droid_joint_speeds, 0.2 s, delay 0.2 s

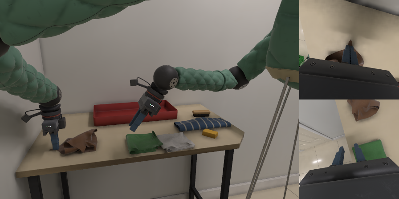R joints 44 12 -84 110 27 -70 37, 517 289 116, 27 51 -82, 85 -53 -5, 32. L joints 56 59 -84 86 73 -65 92, 745 500 14, 0 0 -100, 88 -47 0, 1. Torso joints 865. Base. Camera -55 697 417, 73 -62 -28, -65 -76 0

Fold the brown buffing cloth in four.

[0.00, 0.00, 0.00, 0.01, 0.00, 0.00, 0.00, 0.71, 0.04, 0.05, 0.03, 0.09, 0.01, -0.07, 0.03, 0.95, 0.000, 0.000, 0.000, 0.00]
